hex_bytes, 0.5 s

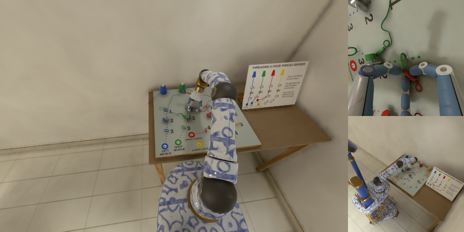R 120 672 589, -28 90 -33, 56 43 71, 20, tips 0 -19 133, 16 8 132, -16 7 131. Base. Head -6 51. Camera 1456, 0 78 62, 100 0 0

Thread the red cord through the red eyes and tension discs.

7FF7FD7E9800800800EA080083C8007CA7DF8038357DC802800800800800800
